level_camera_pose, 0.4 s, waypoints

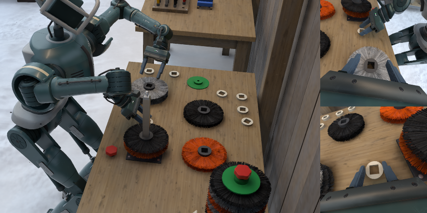R -17 1163 1391, 73 67 -11, -14 -1 -99, 48. L -11 1070 1611, -31 67 -68, -91 -1 41, 74. Base. Camera 1932, 2 62 79, 100 -3 0
R496791598573567489486499401048 L497767653469567432409499541074 B500500500

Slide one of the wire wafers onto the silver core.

R496784598574567495494499400038
